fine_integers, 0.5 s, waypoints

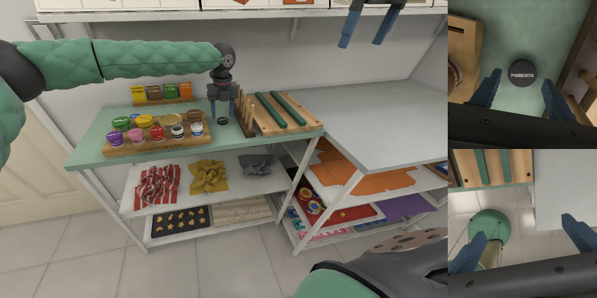R 504 -542 309, 0 0 -100, 0 -100 0, 110. L 715 -233 39, 0 0 -100, -14 -99 0, 60. Base. Camera 139 -34 397, 70 -25 -67, -34 -94 0
50448,-54212,30896,-31403,-1,31,11000,71486,-23339,3858,-31324,2174,-33,5989,0,0,0

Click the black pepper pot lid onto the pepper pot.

50497,-54236,30858,-31395,0,36,11000,71563,-23386,1271,-31331,2183,-43,5989,-12,-17,0
